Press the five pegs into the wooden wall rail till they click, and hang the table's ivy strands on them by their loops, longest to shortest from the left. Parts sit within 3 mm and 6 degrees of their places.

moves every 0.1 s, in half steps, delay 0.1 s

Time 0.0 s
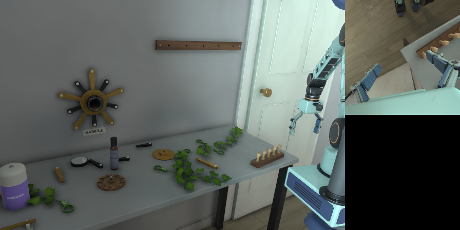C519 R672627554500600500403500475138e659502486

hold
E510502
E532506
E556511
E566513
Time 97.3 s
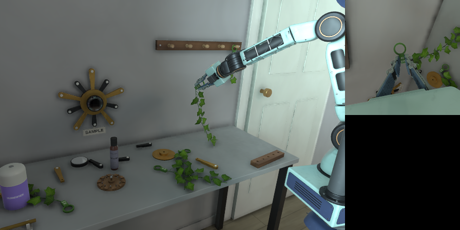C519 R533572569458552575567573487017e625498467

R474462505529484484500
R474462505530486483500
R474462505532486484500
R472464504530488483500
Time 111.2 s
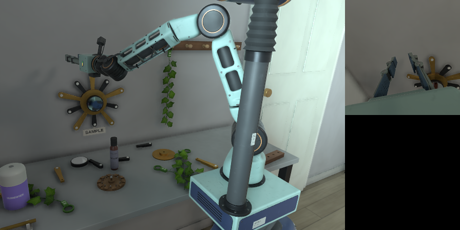C519 R399540513429500571571500571042e525499444

hold
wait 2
Re504500514
Re506500526
Re506502529
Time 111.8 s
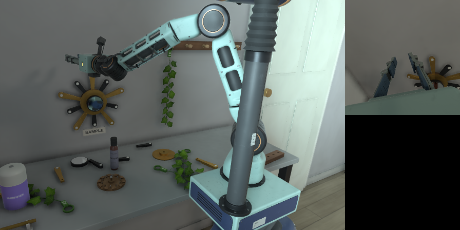C519 R399540512429500570570500571042e525499445

Re506502529
Re506502529
Re505504531
Re506506533
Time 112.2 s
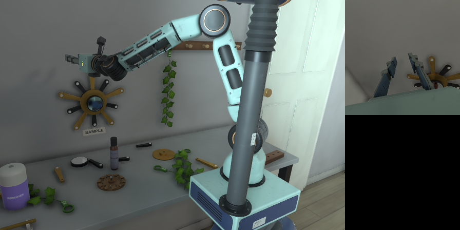C519 R399540513429500571571500571042e527499452

Re505506535
Re504506537
Re505510540
R500502500e506512542
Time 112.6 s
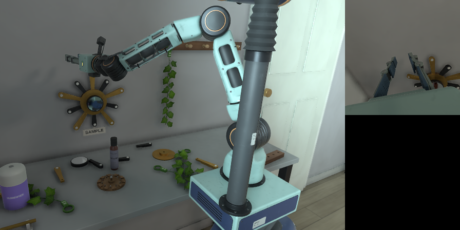C519 R399540513429500571571500571042e528500459

Re505514544
Re505518549
Re504522553
Re502526557
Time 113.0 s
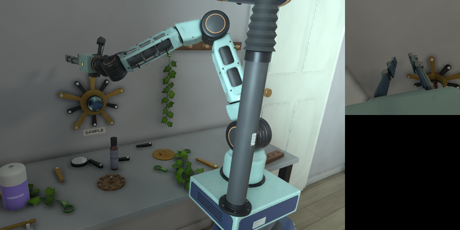C519 R399540513429501571571500571042e529503469

R503504499500500500487e504524553
R522518494499500497500e515510527
R544536491497500494500e531490499
R566554489492500486500e549472479
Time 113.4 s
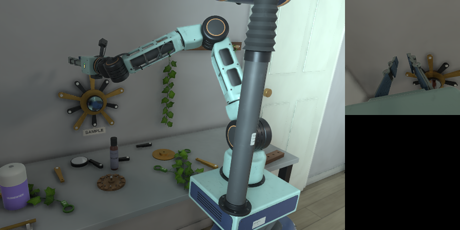C519 R401542512429502571571500571033e531508479

R576570495483500477500e559464465
R580576497479500472500e566462453
R581576495477498468500e563462442
R579576494477498468500e556466433
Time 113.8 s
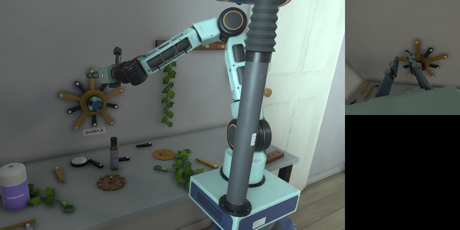C519 R419557511431523569570496572029e543501472

R580576497477500468500e546470423
R580574497477500468500e534474416
R577572498477498468500e525480424
R579574499477498468500e531494478
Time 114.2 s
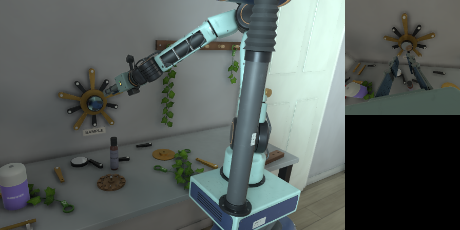C519 R435571510437546562568493573029e554494455

R581574500477498468500e546508545
R584574502476498470500e557520581
R583574499474496469500
R582574498474496469500
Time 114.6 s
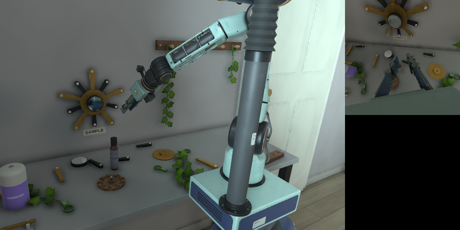C519 R452587509449569551564491576029e563495460

R583576496474496469500
R581576495476496470500
R580578497475496467500
R577578498474496469500
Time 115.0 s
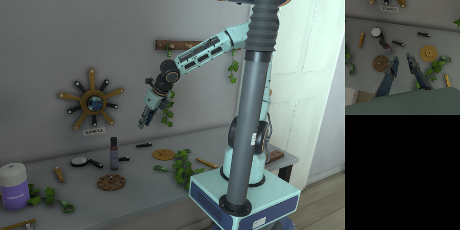C519 R472606508467589532559492581029e573503477

R575580497475496472500
R573580498475494472500
R568584497475494472500
R558592499476496473500
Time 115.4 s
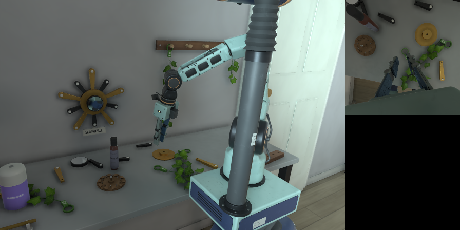C519 R489624507487598513554496584029e576512491

R548592497481496477500
R531578499489498487500
R516560500496500495500e487534532
R504530500
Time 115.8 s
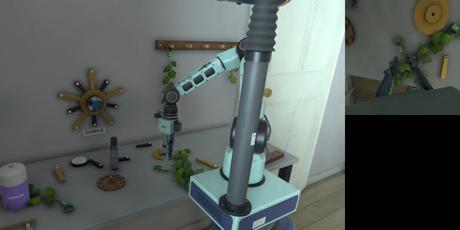C519 R498642507500600500551500586029e572523504

R500508500
hold
hold
hold
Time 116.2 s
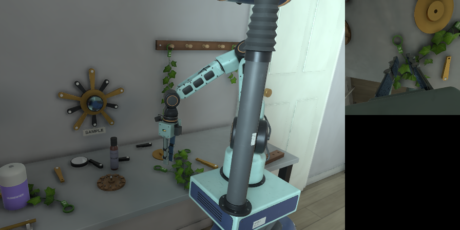C519 R498645507500600500551500586029e571526506

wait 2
R490514506
R478530510500498500500
R475540511
R479540509
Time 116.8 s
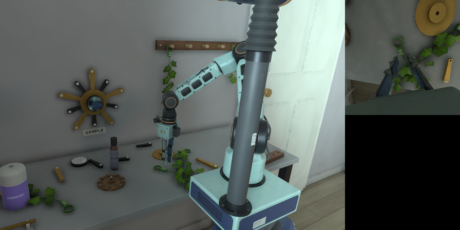C519 R496648508500600500551500586029e568528508

R488534505
R496526500
R500514500
hold
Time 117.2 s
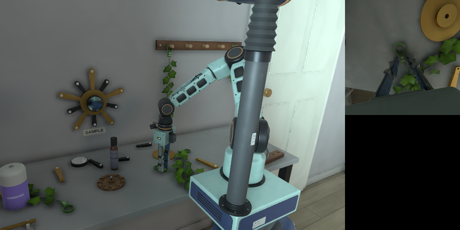C519 R493656509500600500551500586029e563533512

hold
R500498500500500500485
hold
R500500500
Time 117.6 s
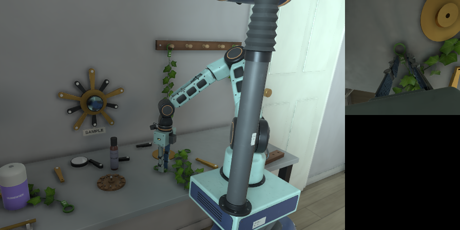C519 R493656509500600500551500586028e563533512

hold
hold
hold
R500482500500500500496
R500458500
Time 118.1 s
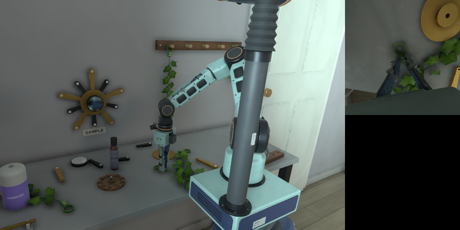C519 R493656509500600500551500586017e563533512

R503432502502500501500e527466474
R504414505505502503500e536454461
R511402513512506507500e545438441
R516398521521508512500e553430422
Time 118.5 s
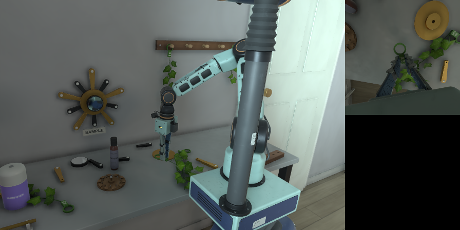C519 R493639510498600504552498586017e569525506

R522400531524508514500
R527404538525510517500
R532408546527510518500
R536414550525510517500
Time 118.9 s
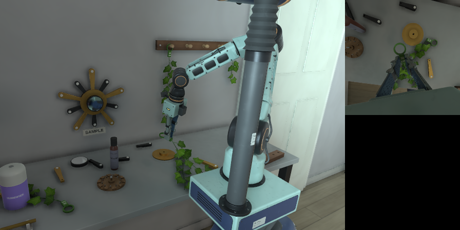C519 R499617517487596523559489580017e582511487

R541418558524510518500
R545420562526510519500
R547424566528510520500
R548430569527510522500
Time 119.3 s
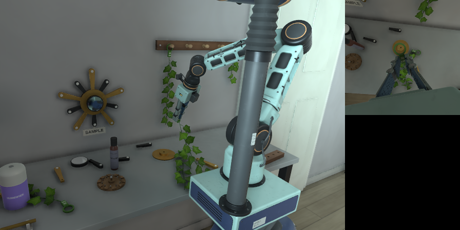C519 R506601528477589539565484574017e599508470

R552432574527510522500
R554434575527508522500
R554438575527508522500
R555440577524508523500
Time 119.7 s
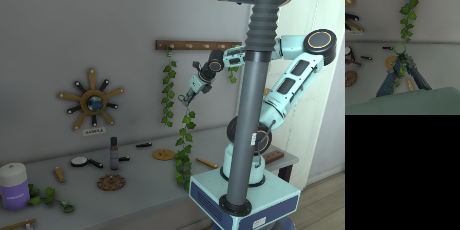C519 R519584546466573559574482565017e614514460

R554440575524508523500
R554440575526506524500
R553440572526506524500
R555438573524506523500
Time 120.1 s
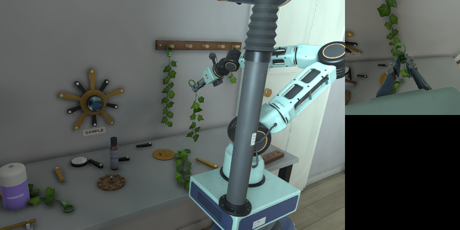C519 R531571562458554573580484558017e625523454

R554438575524506523500
R553440576525506526500
R551438575525504526500e535564523
R550436577525502526500e536576534
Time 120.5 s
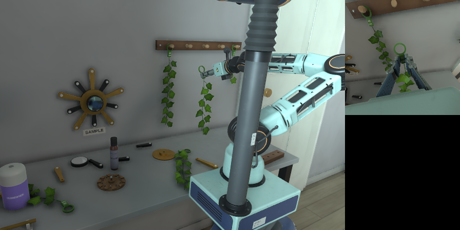C519 R541560577453535581584489553017e632532454

R548438578523502525500e532582546
R544438580523504525500e524584555
R538440584520504521500e508564560
R527444582516502516500e493542561
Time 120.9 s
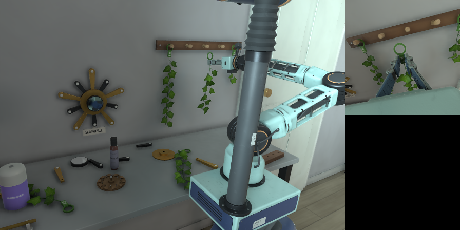C519 R553544597450509586586497550017e638547463

R509456569510500510500
R495470553
R492482526501502503500
R496492507
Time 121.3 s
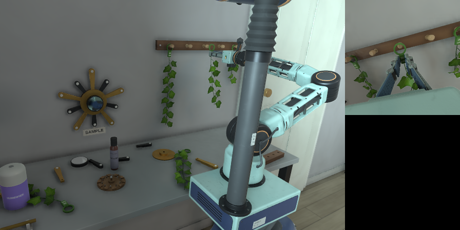C519 R554537610450501586586499550017e634548474

hold
hold
hold
hold
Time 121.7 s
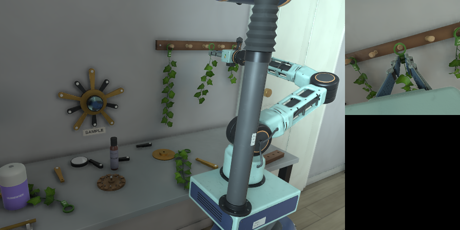C519 R554536610451500587587500549017e634549475

hold
hold
hold
hold
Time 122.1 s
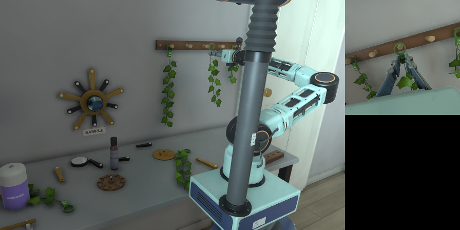C519 R554536610451500587587500549017e634549475

hold
hold
hold
hold
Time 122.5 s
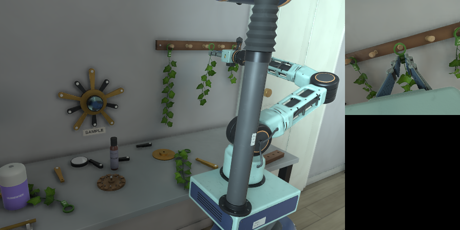C519 R554536610451500587587500549017e634549475

hold
hold
hold
hold
